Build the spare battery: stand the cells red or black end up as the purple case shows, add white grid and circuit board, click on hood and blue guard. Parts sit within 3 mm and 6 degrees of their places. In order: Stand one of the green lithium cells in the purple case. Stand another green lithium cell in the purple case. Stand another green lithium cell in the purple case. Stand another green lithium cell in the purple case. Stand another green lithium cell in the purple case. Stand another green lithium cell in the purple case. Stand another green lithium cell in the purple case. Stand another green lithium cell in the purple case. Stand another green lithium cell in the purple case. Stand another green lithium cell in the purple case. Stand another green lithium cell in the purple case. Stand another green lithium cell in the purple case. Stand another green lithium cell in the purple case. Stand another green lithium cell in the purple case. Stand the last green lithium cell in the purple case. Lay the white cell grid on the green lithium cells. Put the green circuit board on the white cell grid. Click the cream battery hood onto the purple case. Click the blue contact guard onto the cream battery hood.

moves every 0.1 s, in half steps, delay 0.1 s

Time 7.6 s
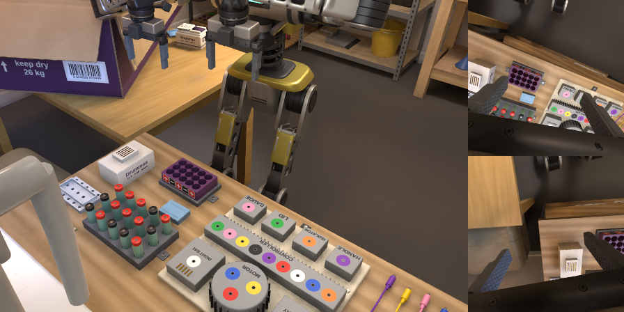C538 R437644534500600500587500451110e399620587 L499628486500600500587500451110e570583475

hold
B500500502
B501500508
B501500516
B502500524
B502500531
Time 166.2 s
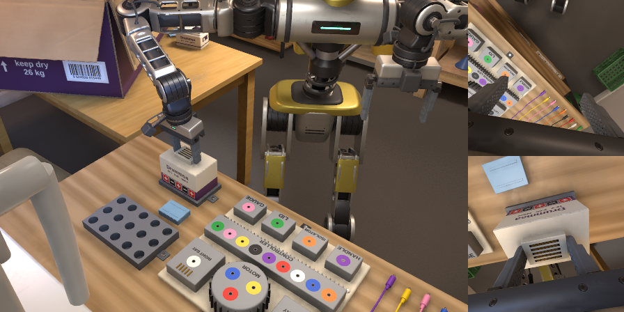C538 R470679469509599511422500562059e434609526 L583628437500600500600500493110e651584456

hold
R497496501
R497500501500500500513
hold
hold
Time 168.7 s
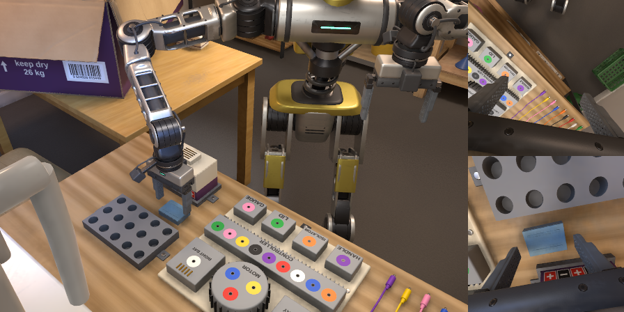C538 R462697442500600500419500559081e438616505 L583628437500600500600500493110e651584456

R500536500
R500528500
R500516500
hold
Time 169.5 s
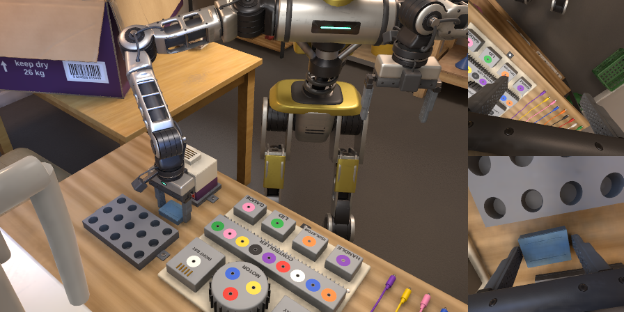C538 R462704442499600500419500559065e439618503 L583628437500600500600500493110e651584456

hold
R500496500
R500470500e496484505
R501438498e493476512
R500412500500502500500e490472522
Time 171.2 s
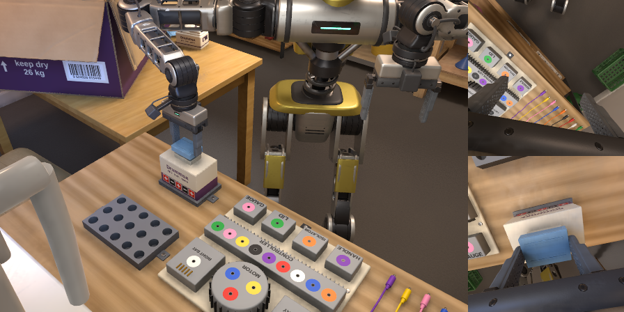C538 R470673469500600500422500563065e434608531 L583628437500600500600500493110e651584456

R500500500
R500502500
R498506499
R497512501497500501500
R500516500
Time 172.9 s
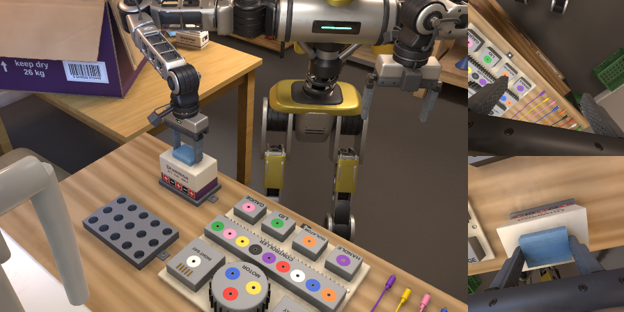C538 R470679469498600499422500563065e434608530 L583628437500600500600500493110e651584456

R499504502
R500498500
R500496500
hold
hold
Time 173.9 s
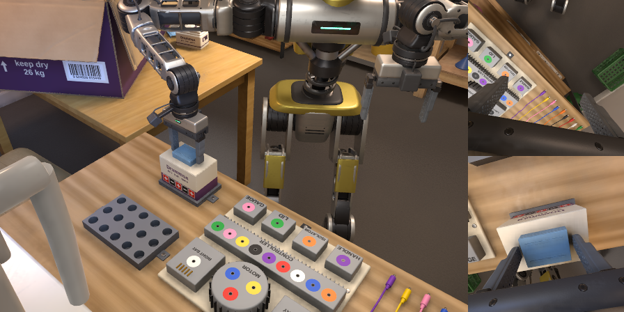C538 R470679469499600499422500562078e434608531 L583628437500600500600500493110e651584456

R500494500
R500464500
R501430503
R504404506
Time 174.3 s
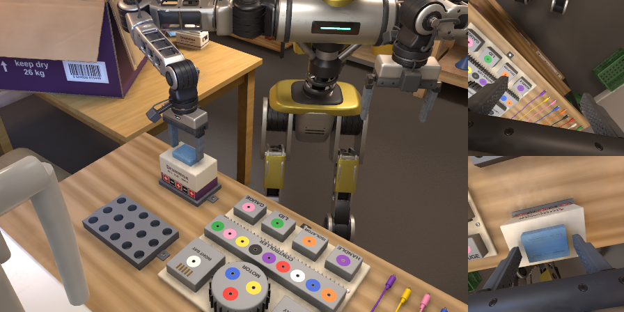C538 R470673469500600499422500562078e434608531 L583628437500600500600500493110e651584456

R505396508
R505412508
R505436508
R502466505
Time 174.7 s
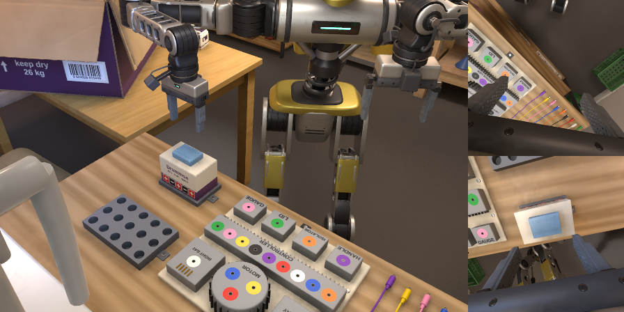C538 R471654471499600499422500562078e434606533 L583628437500600500600500493110e651584456

R501490503
hold
hold
hold
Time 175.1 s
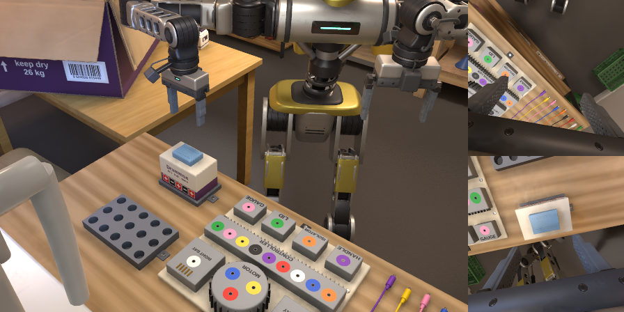C538 R471651472500600499422500562078e434606533 L583628437500600500600500493110e651584456

hold
hold
hold
hold
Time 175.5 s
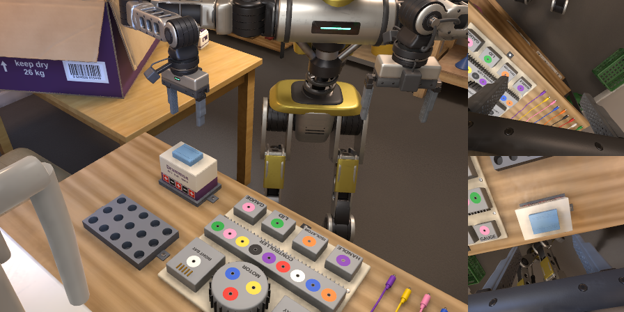C538 R471651472500600499422500562078e434606533 L583628437500600500600500493110e651584456

hold
hold
hold
hold
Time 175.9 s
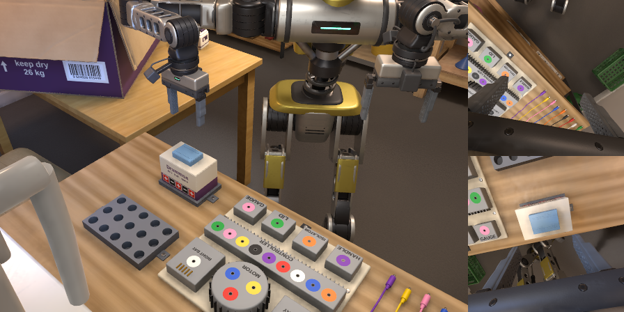C538 R471651472500600499422500562078e434606533 L583628437500600500600500493110e651584456

done
